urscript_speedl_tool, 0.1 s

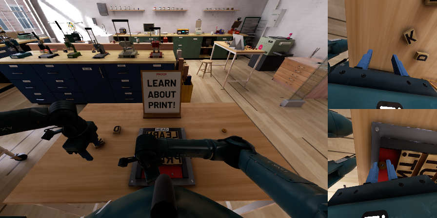R -51 499 174, 0 100 0, -36 0 93, 23. L -294 425 237, 0 100 0, -2 0 100, 55. Base. Head 0 40. Camera 533, 0 64 76, 100 0 0

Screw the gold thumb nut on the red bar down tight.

speedl(in_tool([0.000, 0.000, 0.000, 0.00, 0.00, 0.00]), a=5) # right
rq_move(167) # right
speedl(in_tool([0.000, 0.000, 0.000, 0.00, 0.00, 0.00]), a=5) # left
rq_move(127) # left
set_base([0.000, 0.000, 0.00])
set_head([0.00, 0.00])
